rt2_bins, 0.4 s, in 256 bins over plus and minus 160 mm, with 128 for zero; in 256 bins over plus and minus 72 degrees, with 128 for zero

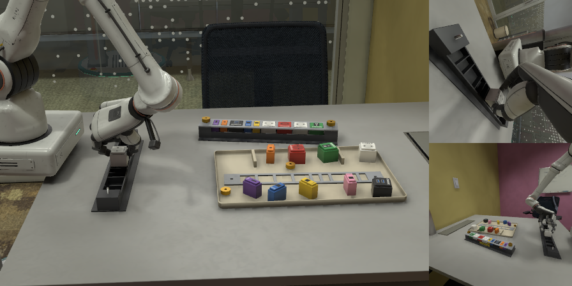R 339 -32 65, -6 60 -79, -100 -8 1, 22, tips 21 37 177, 21 97 178, 9 64 89, -14 61 79, -31 60 72. Base. Camera 717 -1455 741, -8 91 -41, 100 8 -2

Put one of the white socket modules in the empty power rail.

0 128 128 123 128 128 128 243 128 128 128 128 128 128 128 128 128 128 128 128 128 128 128 128 128 128
